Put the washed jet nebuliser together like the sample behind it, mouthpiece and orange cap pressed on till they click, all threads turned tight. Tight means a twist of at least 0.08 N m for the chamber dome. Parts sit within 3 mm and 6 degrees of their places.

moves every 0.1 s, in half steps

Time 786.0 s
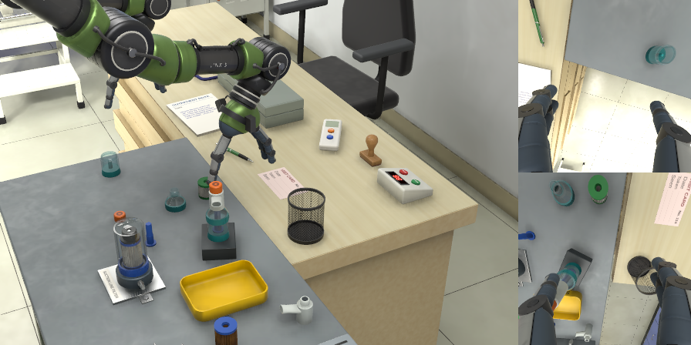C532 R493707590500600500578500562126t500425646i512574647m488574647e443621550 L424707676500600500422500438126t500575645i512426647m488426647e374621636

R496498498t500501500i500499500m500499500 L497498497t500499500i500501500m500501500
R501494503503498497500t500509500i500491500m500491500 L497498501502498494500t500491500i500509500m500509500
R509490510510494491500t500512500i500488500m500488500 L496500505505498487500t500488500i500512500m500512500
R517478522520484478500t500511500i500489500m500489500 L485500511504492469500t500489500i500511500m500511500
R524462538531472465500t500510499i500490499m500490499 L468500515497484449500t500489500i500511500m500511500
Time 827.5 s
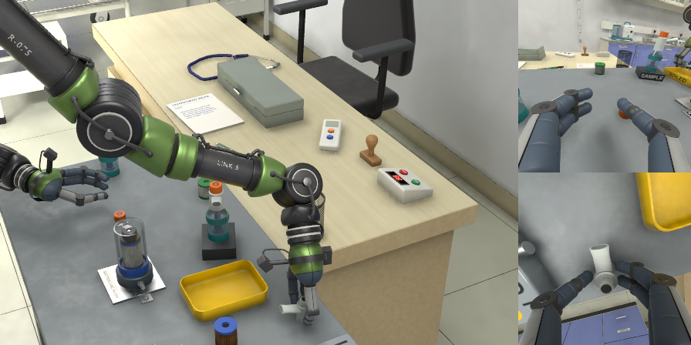C532 R524736513500600500478500598030t500476645i512523647m488523646e445639517 L414729603597521515515500401035t500527646i512475646m488475646e305654586

Ri500495500m500496500
Rt500505500i500495500m500496500
Rt500499500i500495500m500496500
Rt500501500i500499500m500500501
Rt500514494i500489496m500491497
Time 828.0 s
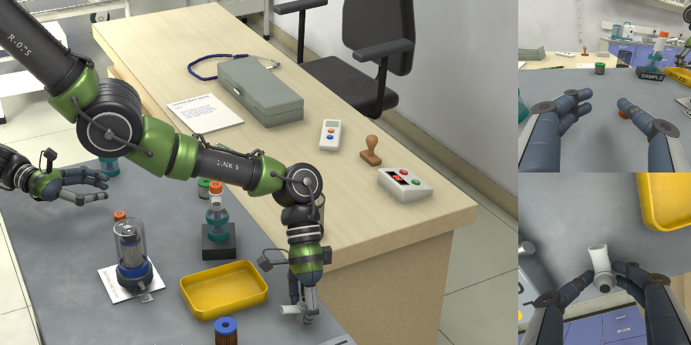C532 R524736513500600500478500598024t500478646i512518647m488520647e445639517 L414729603597521515515500401035t500527646i512475646m488475646e305654586

Rt500529486i500480491m500481492
Rt500536479i500472486m500473487
Rt500533481m500473487
Rt500531482i500472486m500472486
Rt500531483
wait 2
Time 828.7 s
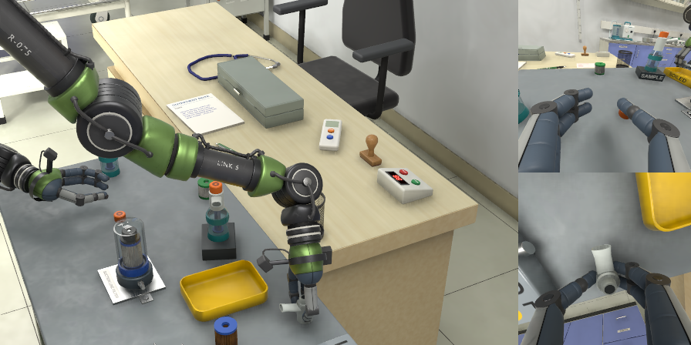C532 R524736513500600500478500598018t500483643i512517646m488519646e445639517 L414729603597521515515500401035t500527646i512475646m488475646e305654586

R498484499
R501468503501500498500
R508444516503498488500
R516426535505494478500
R509412562506488468500
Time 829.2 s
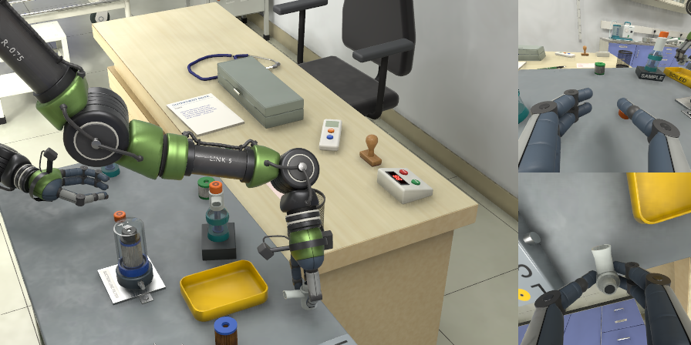C532 R526730515505600501477500597018t500483643i512517646m488519646e439643517 L414729603597521515515500401035t500527646i512475646m488475646e305654586

R495406587509482467500
R476408602511478468500
R464412610511476472500
R452418612509476478500
R446424612509474482500
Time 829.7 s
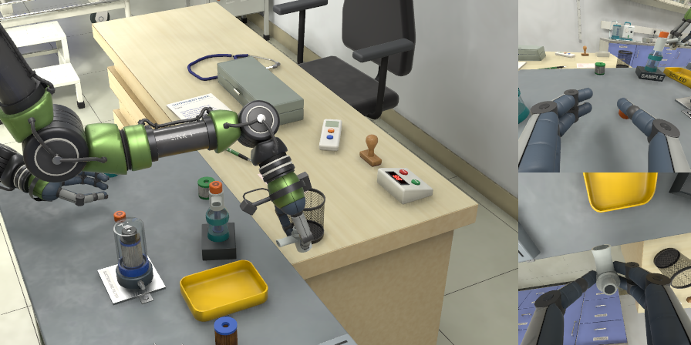C532 R522710536526596510462500593018t500483643i512517646m488519646e421651518 L414729603597521515515500401035t500527646i512475646m488475646e305654586

R438430611510474485500
R431436610509472489500
R425442610510472491500
R421446610509470495500
R416454611508470497500t500530484i500471486m500471486
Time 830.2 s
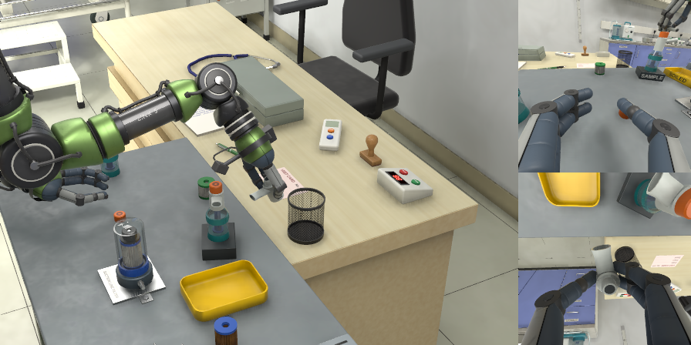C532 R508698559529593521445498584018t500483643i512517646m488519646e409654518 L414729603597521515515500401035t500527646i512475646m488475646e305654586

R413462609504468500500
R407470607504466502500
R403476605503466503500
R400484602502466505500
R395490600501466507500
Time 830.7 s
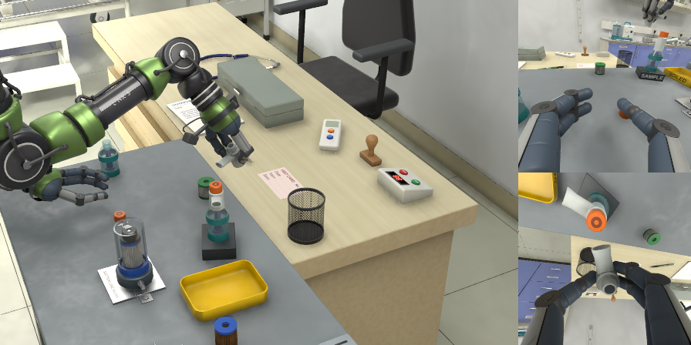C532 R491693578524593528429497571018t500483643i512517646m488519646e402655518 L414729603597521515515500401035t500527646i512475646m488475646e305654586

R394496597500466506500
R392502596497464507500
R391506594497464507500
R389508593496464509500
R389510593494464509500
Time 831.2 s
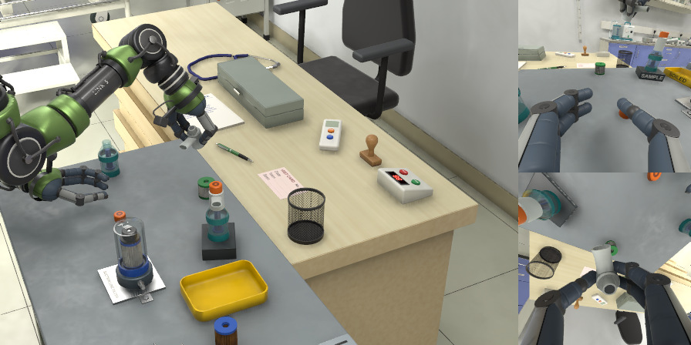C532 R467694600511595530414494550018t500483643i512517646m488519646e399655520 L414729603597521515515500401035t500527646i512475646m488475646e305654586

R387510592494466509500
R389512593493466506500
R391512594493466506500
R394514597491466505500
R394516597491468505500
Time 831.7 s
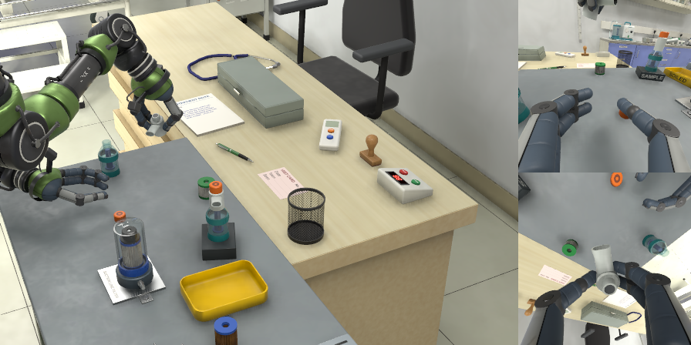C532 R445697619500596526405492529018t500483643i512517646m488519646e399654528 L414729603597521515515500401035t500527646i512475646m488475646e305654586

R394518597490470504500
R392522596488470504500
R390526591485472505500t500530485i500471485m500470485
R389530587483472506500
R393538573476474505500
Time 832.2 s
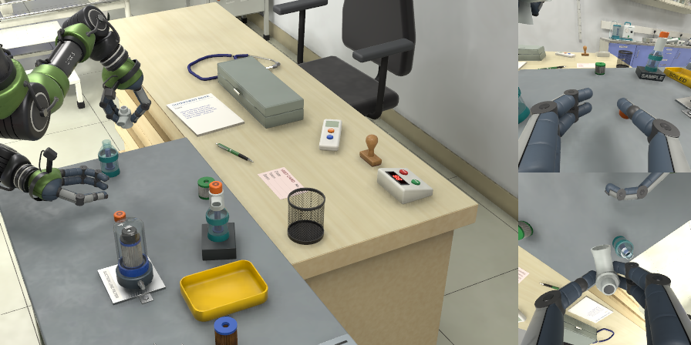C532 R424702638493599515401492510018t500483644i512517646m488519646e397649544 L414729603597521515515500401035t500527646i512475646m488475646e305654586

R401544557472476504500
R427544531475484503500
R457538506481490503500
R479524494488496502500
R493512491
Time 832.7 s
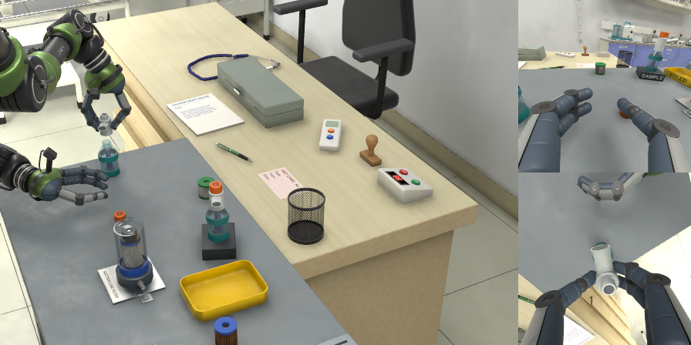C532 R412710642491600500400491502018t500483644i512517646m488519646e394643557 L414729603597521515515500401035t500527646i512475646m488475646e305654586

hold
hold
hold
hold
hold
hold
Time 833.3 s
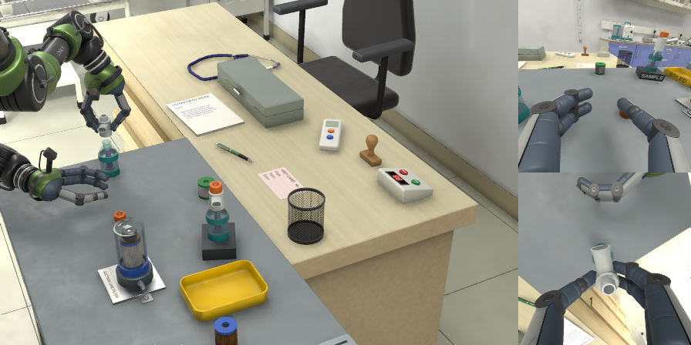C532 R412710642491600500400491502018t500483644i512517646m488519646e394643557 L414729603597521515515500401035t500527646i512475646m488475646e305654586

R502498494
hold
hold
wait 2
R497506497501500498500
R498516495500500496500
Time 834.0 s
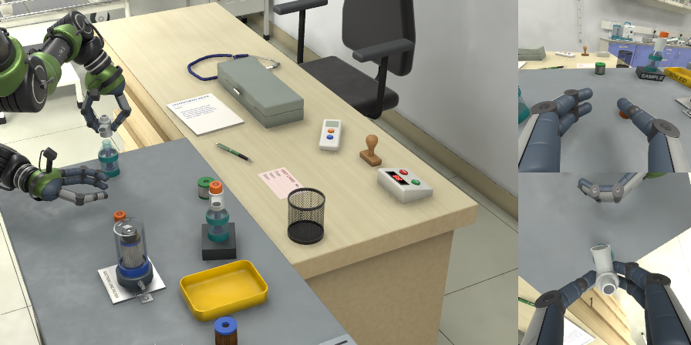C532 R412710642491600500400491502018t500483644i512517646m488519646e394643557 L414729603597521515515500401035t500527646i512475646m488475646e305654586

R496524494
R498528495500500496500
R497528497t500529486m500470484
R499526497
R499524497
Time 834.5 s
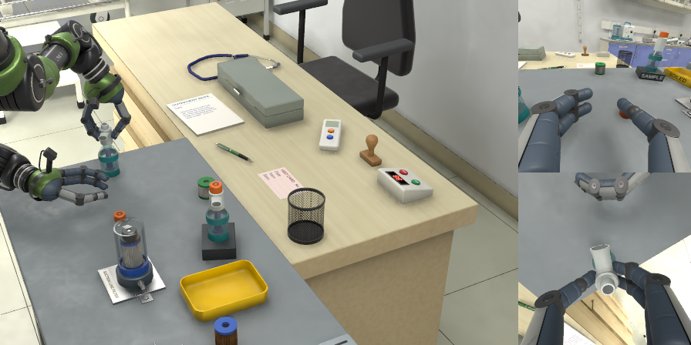C532 R412716641493600499400493502018t500482644i512517646m488518646e394643557 L414729603597521515515500401035t500527646i512475646m488475646e305654586

R501522498
R501526498t500531485i500473487
R501528498
R502530496
R502534496t500533480i500474488m500475489
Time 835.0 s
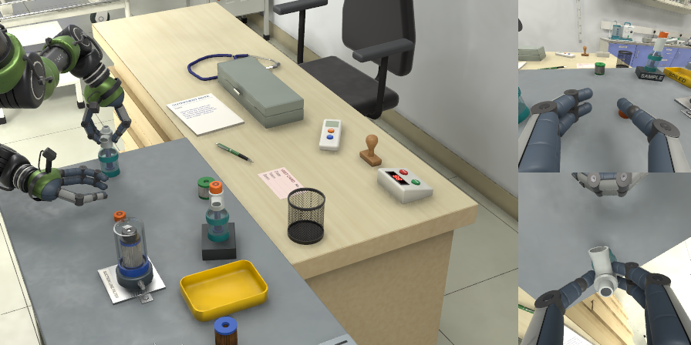C532 R412718642493600500400493502018t500482644i512516645m488518645e394642559 L414729603597521515515500401035t500527646i512475646m488475646e305654586

R502538496
R501534498
R499534497t500531483
hold
hold
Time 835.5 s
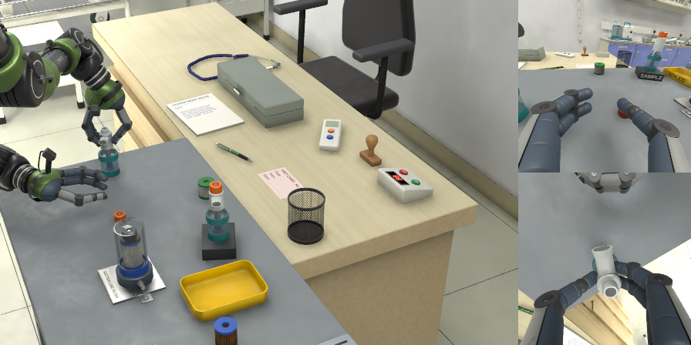C532 R412720642493600500400493502017t500484642i512518645m488520645e394642559 L414729602597521515515500401035t500527646i512475646m488475646e305654586

R500530496
R500522496
R500514496
R499504497
R499492497
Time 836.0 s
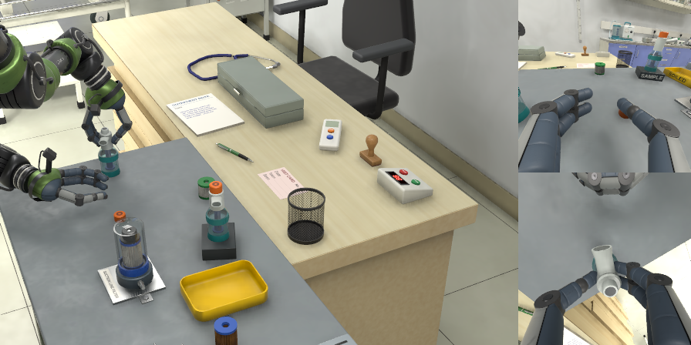C532 R412720641493600500400493502018t500484642i512518645m488520645e394642559 L414729603597521515515500401035t500527646i512475646m488475646e305654586

R499484497
R499480497
R499480497
hold
hold
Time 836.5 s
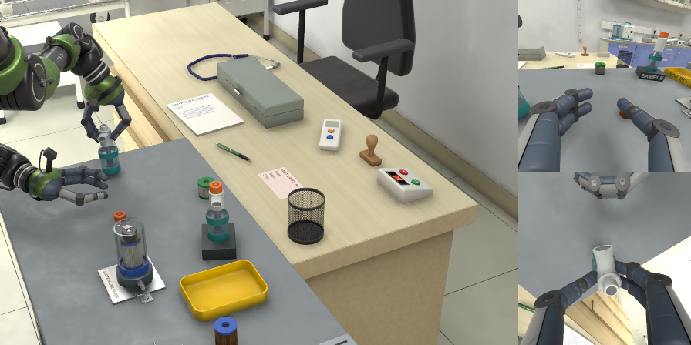C532 R412717642493600499400493502018t500484642i512518646m488520646e394643558 L414729603597521515515500401035t500527646i512475646m488475646e305654586

hold
hold
hold
hold
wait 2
R499504497
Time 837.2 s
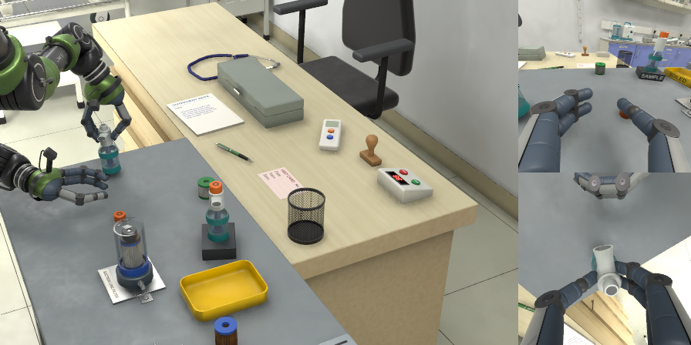C532 R412717642493600499400493502018t500484642i512519646m488520646e394643558 L414729603597521515515500401035t500527646i512475646m488475646e305654586

R499510497
R499514497
R499514497t500523489i500477491m500478492
Rt500508497i500492498m500492498
Rt500499500i500501500m500501500
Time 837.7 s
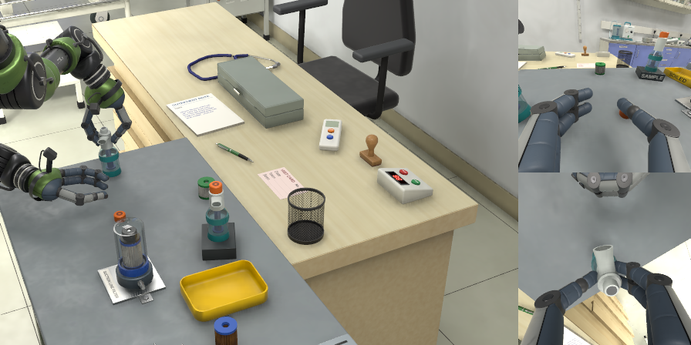C532 R412719642493600499400493502019t500484643i512519646m488521646e394642558 L414729603597521515515500401035t500527646i512475646m488475646e305654586

Rt500498500i500502500m500502500
Rt500498500i500503500m500503500
Rt500497500i500504500m500504500
Rt500497500
hold
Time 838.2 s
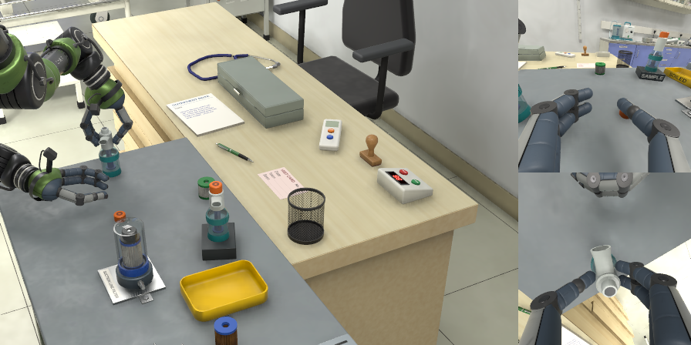C532 R412719641493600499400493502028t500479643i512523647m488525646e394642558 L414729603597521515515500401035t500527646i512475646m488475646e305654586

Rm500500499
Rm500499500
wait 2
R501486498
R501470498
R501438498 L505496493499502508500
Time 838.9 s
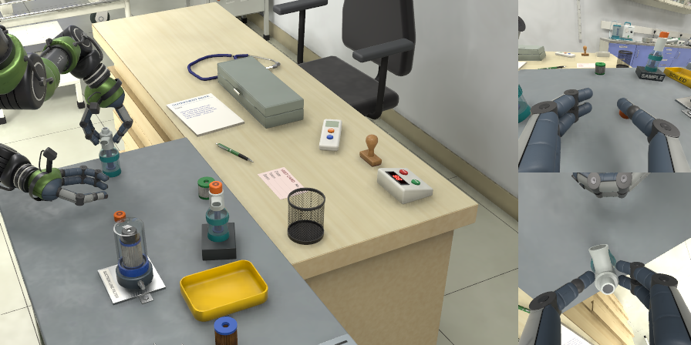C532 R412718642493600499400493502029t500478643i512524647m488525646e394643558 L414729603597521515515500401035t500527646i512475646m488475646e305654586

R508412501 L509492489499504519500
R534398512 L516486481497506540500
R563400526t500498501i500502500m500501500 L521480474496508557500
R588412538t500496502m500502500 L526476474497508572500
R601422543t500495502i500502500 L527476476495508580500
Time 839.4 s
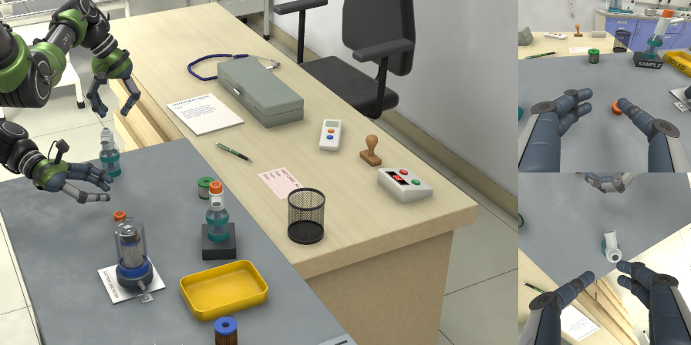C532 R418702644493600500400493502031t500477643i512525647m488525646e397641560 L416728600590542510511501401035t500527646i512475646m488475646e299653586

R607428545 L528478479496506585500
R610428547t500497501i500501500 L528480479496506589500
R612428548 L528484479497508594500
R614430549 L529488477498508596500
R612432548 L528498479497508594500
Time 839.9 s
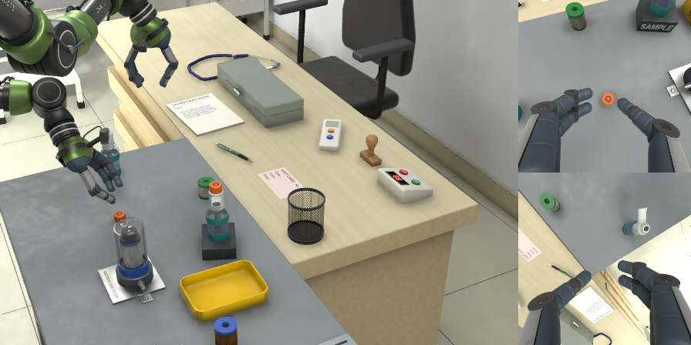C532 R441686655493600499400493502037t500472645i512527647m488527646e407630572 L422725595547588503502502400035t500527646i512475646m488475646e313656593

R606436543 L526508478497508587500
R587446535 L519512484497506572500
R561460525 L511514489498504553500
R536476512 L504510495498502532500
R516486504
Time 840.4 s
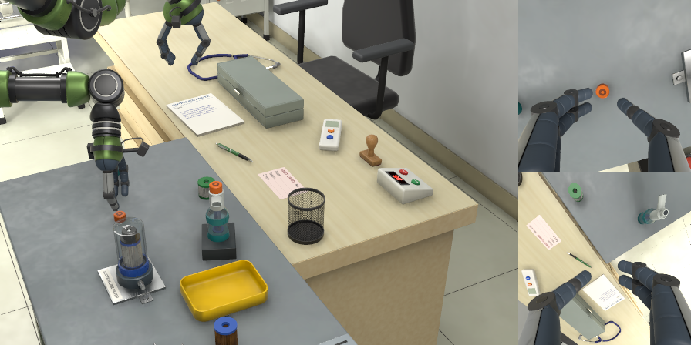C532 R458677663493600499400493502037t500472645i512527647m488527646e416617581 L425728592503600500498500400035t500527646i512475646m488475646e340655597

hold
hold
hold
hold
hold
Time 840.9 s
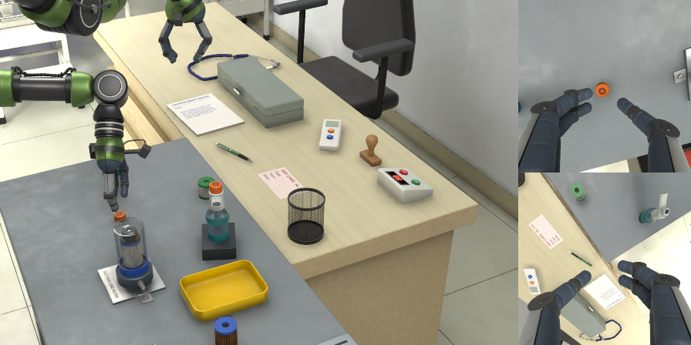C532 R459676663493600499400493502037t500472645i512527647m488527646e417616582 L425728592500600499498499400035t500527646i512475646m488475646e342654598

hold
L500500496
R497498497
hold
hold
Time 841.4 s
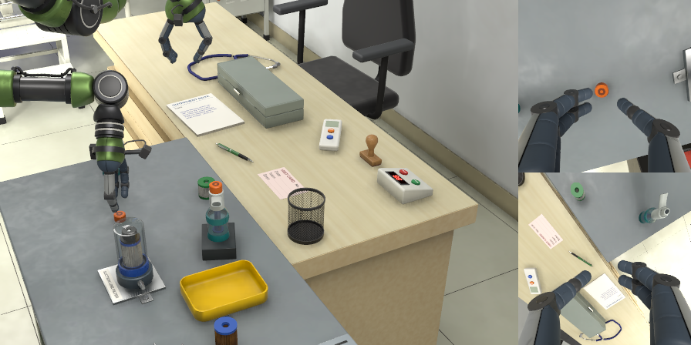C532 R459676663493600499400493502037t500472645i512527647m488527646e417616582 L425728592500600499498499400035t500527646i512475646m488475646e342654598

hold
L500506500
L500514500502500501500
L499528502
L499540502
L499546502
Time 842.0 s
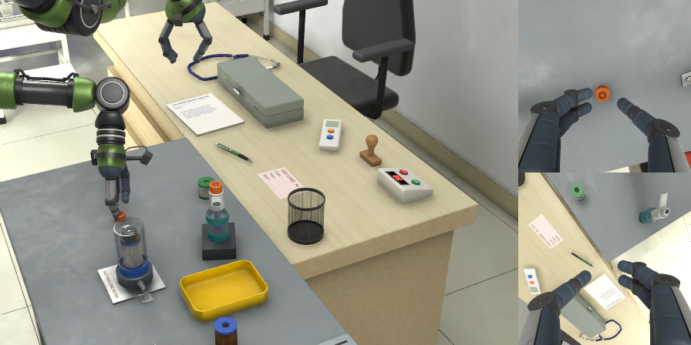C532 R459676663493600499400493502037t500472645i512527647m488527646e417616582 L425733592500600500498500400035t500527646i512475646m488475646e343654598

L500544500
L498536499
L498528499
L499516497
hold
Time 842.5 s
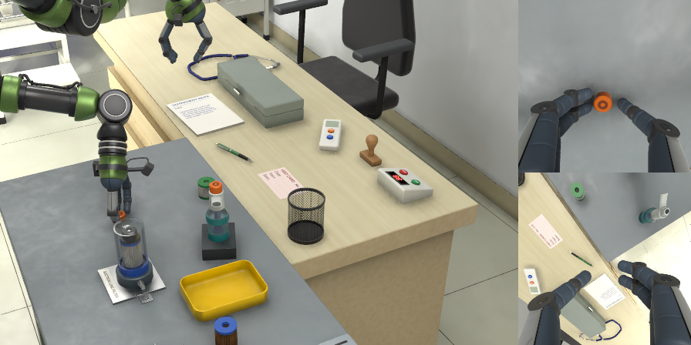C532 R459676663493600499400493502037t500472645i512527647m488527646e417616582 L425739592500600500498500400034t500526646i512475646m488475646e345654598

L499502497
Lt500496500i500504500m500504500
Lt500495500i500505500m500505500
hold
L498502499t500495500i500505500m500505500
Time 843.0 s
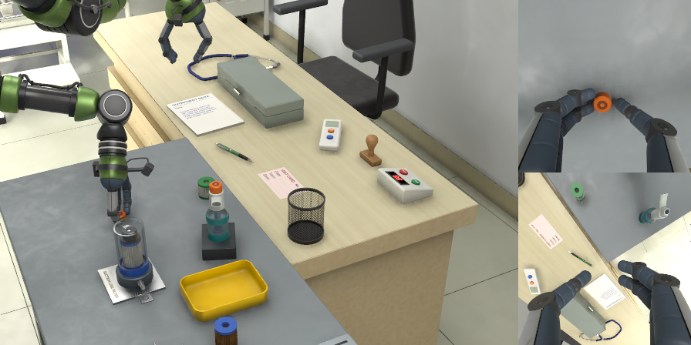C532 R459676663493600499400493502037t500472645i512527647m488527646e417616582 L425739592500600500498500400026t500523645i512479646m488479646e345654598

Lt500495500i500505500m500505500
Lt500495500i500505500m500505500
Lt500495500i500505500m500505500
Lt500499500i500505500m500499500
Lt500492497i500505498m500505498
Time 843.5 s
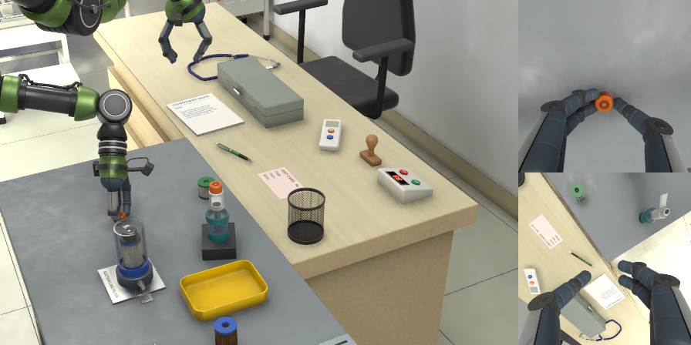C532 R459676663493600499400493502037t500472645i512527647m488527646e417616582 L425739592500600500498500400020t500520646i512484647m488482647e345654598

Lt500479490i500515493m500516493
Lt500467482i500524488m500526488
Lt500466479i500527486m500528486
Lt500468481
Lt500469482
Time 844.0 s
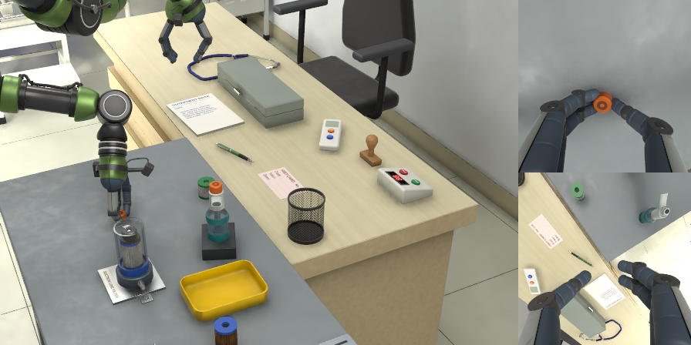C532 R459676663493600499400493502037t500472645i512527647m488527646e417616582 L425739592500600500498500400014t500515643i512485646m488484646e345654598

Lt500470483
Li500528486
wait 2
L498488499
L498470499501500498500
L497440507503498488500
L493412517505496476500
L485392531507490466500
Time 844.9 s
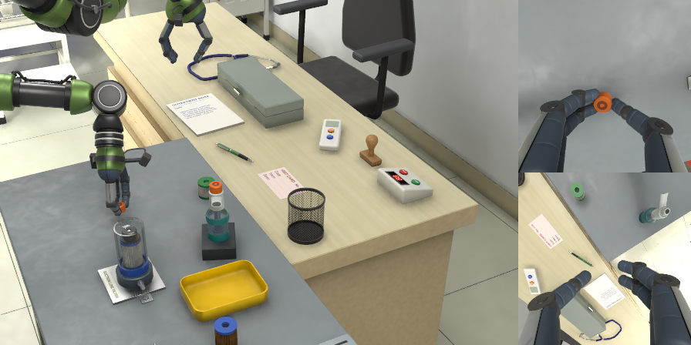C532 R459676663493600499400493502037t500472645i512527647m488527646e417616582 L425734593503600501498501400014t500515643i512485646m488484646e340655598

L479378546507484462500
L479374558507474466500
L477376568508464475500
L477386579506448485500
L477398590503434497500
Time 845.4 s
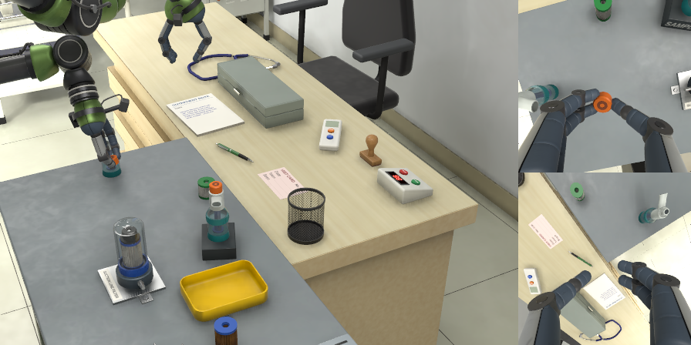C532 R459676663493600499400493502037t500472645i512527647m488527646e417616582 L421708605524597509518505402014t500515643i512485646m488484646e322656595

L475428600497422507500
L473456608491416516500
L471480614488412519500
L472492616485412520500
L471508614483418521500
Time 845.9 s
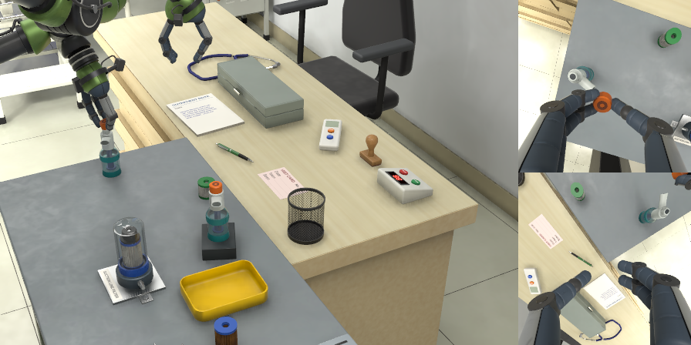C532 R459676663493600499400493502037t500472645i512527647m488527646e417616582 L416699627508599513568504426014t500515643i512485646m488484646e322656595

L475520604482426523500t500471484i500529485m500528486
L481532574485446522500
L490534541488466519500
L496526516
hold
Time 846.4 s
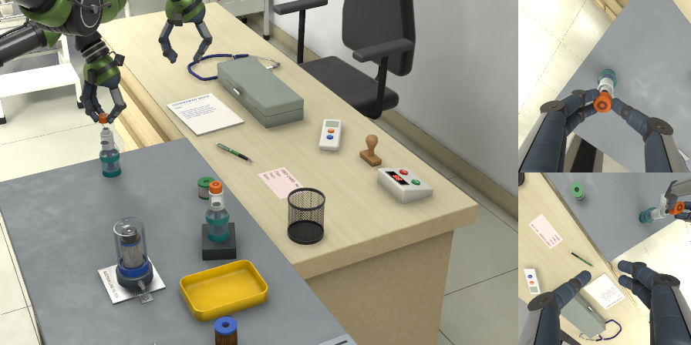C532 R459676663493600499400493502037t500472645i512527647m488527646e417616582 L412705641492600502589509454014t500516643i512485646m488484646e330656600

hold
hold
L501498498500500500500
hold
L501502498
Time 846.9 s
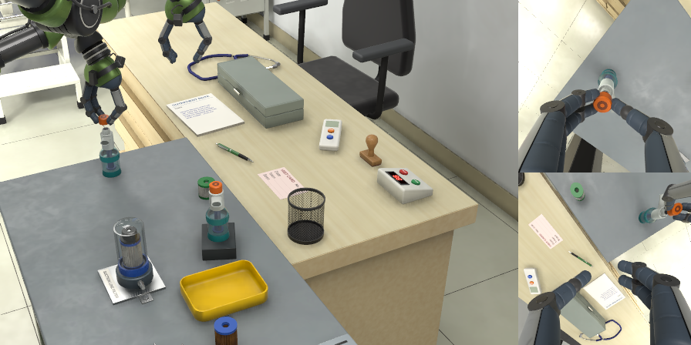C532 R459676663493600499400493502037t500472645i512527647m488527646e417616582 L412705642491600502589509455014t500516643i512485646m488484646e330656600

L501512498
L501520498498500499500
L501526498
L501526498
L499526497
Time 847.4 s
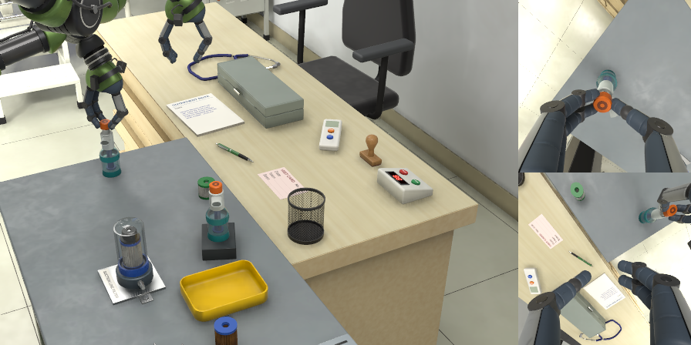C532 R459676663493600499400493502037t500472645i512527647m488527646e417616582 L412709642491600501589508455014t500516643i512485646m488484646e330656600

L499524497
L499522497
L499522497
L499524497
L499528497t500472485i500529484
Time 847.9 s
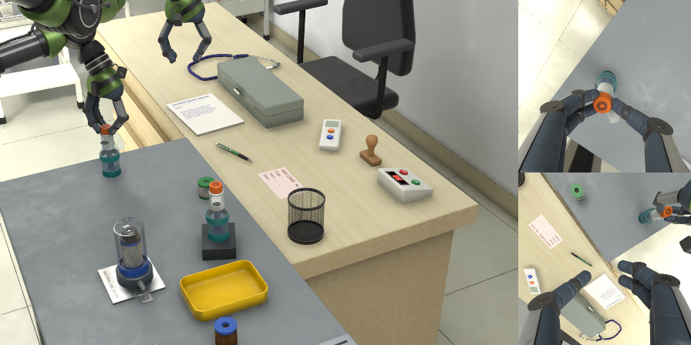C532 R459676663493600499400493502037t500472645i512527647m488527646e417616582 L413712642491600501589508455014t500515643i512485646m488484646e330656600

L499532497t500469482i500527487m500527487
L499534497
hold
hold
L496534498
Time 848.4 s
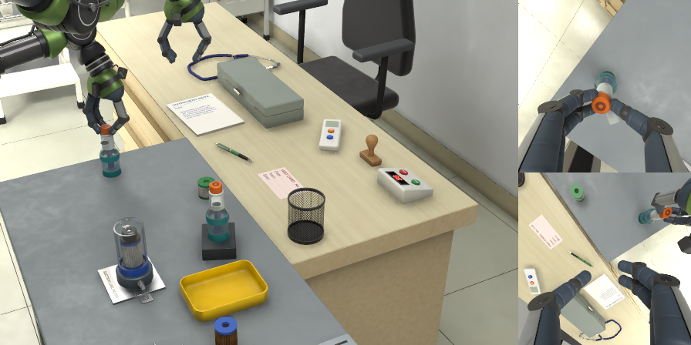C532 R458676662493600500400493502037t500472645i512527647m488527646e417615582 L413712641491600502589509455014t500514642i512483645m488483645e331656601

L496528498
L496520498
L496510498
L496500498
L496490498
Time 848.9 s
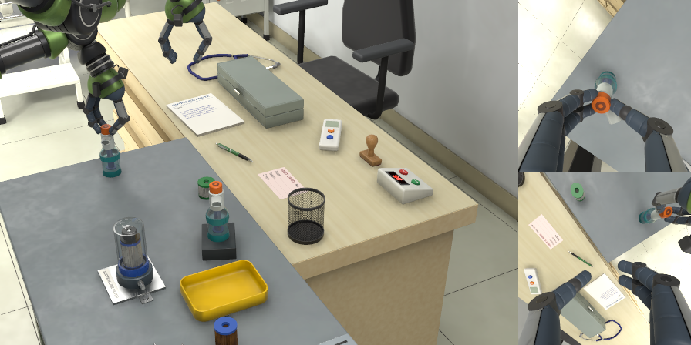C532 R459676663493600499400493502037t500472645i512527647m488527646e417616582 L413712642491600502589509455014t500514642i512483646m488483645e331656601

L496482498
L497480497
Lt500476487i500525489m500524489
L498490495t500476488
hold
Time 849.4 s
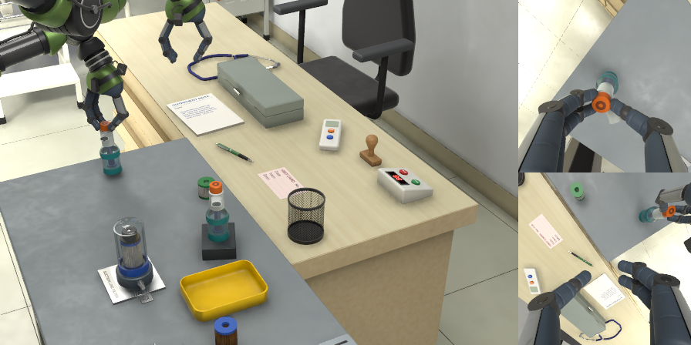C532 R459676663493600499400493502037t500472645i512527647m488527646e417616582 L412710642491600501589508455014t500514642i512483646m488483646e330656600

hold
hold
hold
hold
hold
L499502497
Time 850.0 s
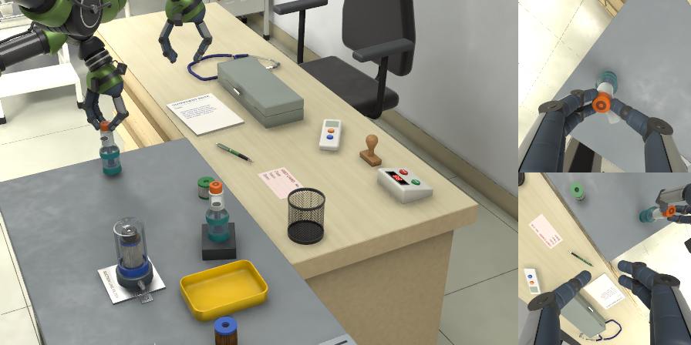C532 R459676663493600499400493502037t500472645i512527647m488527646e417616582 L413710642491600501589508455014t500514642i512483646m488483646e330656600

L499508497
L499512497
L499514497t500480491i500519493m500519493
Lt500493497i500507498m500507498
Lt500501500i500499500m500499500
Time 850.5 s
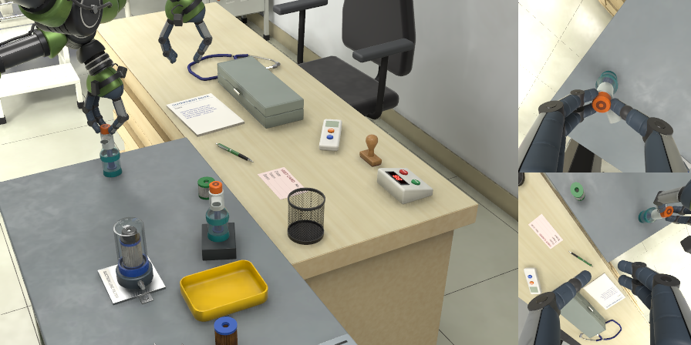C532 R459676663493600499400493502037t500472645i512527647m488527646e417616582 L412712642491600501589508455015t500515643i512483646m488483646e330656600

Lt500502500i500498500m500498500
Lt500502500i500497500m500497500
Lt500503500i500496500m500497500
hold
hold
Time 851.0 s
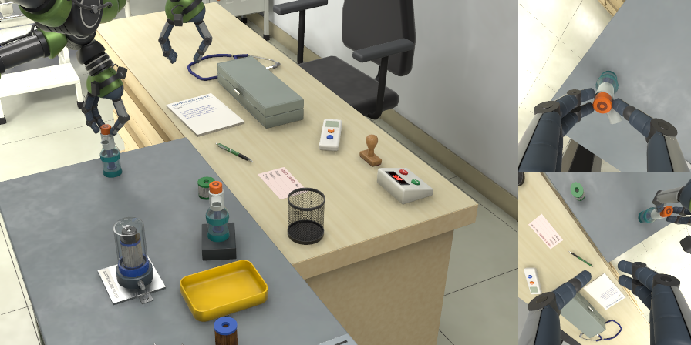C532 R459676663493600499400493502037t500472645i512527647m488527646e417616582 L412712642491600501589508455024t500519643i512478646m488478646e330656600

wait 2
Lt500501502i500504500m500504500
L499488497i500505500m500505500
L499474497t500500502
L491446494t500497501i500505500m500505500
L483424489t500505500i500494500m500493500
